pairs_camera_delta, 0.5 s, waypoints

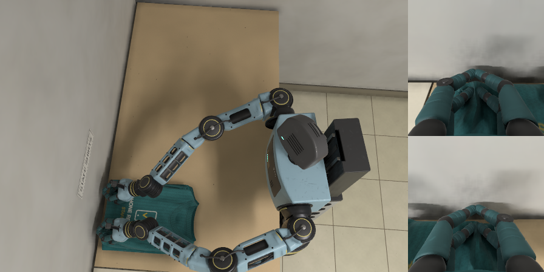R -374 222 1607, -81 17 55, 7 -92 38, 0, tips 18 -5 131, 19 5 132, -19 8 130, -19 -8 130. L -381 361 1550, -81 17 55, 7 -92 39, 0, tips 19 4 131, 19 -6 132, -19 -10 130, -19 8 130. Base. Camera 1651, 1 -38 -92

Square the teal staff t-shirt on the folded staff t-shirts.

R: position x=+0 y=-4 z=+2 rotation rx=-0.2 ry=+0.0 rz=+0.3 grip=+19 thumb thumb_x=+0 thumb_y=-12 thumb_z=+0 index index_x=+0 index_y=+13 index_z=-1 middle middle_x=+0 middle_y=+10 middle_z=+1 ring ring_x=+0 ring_y=-14 ring_z=+1 | L: position x=+0 y=+4 z=+0 rotation rx=+0.2 ry=-0.3 rz=+0.0 grip=+19 thumb thumb_x=+0 thumb_y=+15 thumb_z=+1 index index_x=+0 index_y=-12 index_z=+0 middle middle_x=+0 middle_y=-12 middle_z=+1 ring ring_x=+0 ring_y=+13 ring_z=+2 | base forward=+0 left=+0 turn_left=+0.0
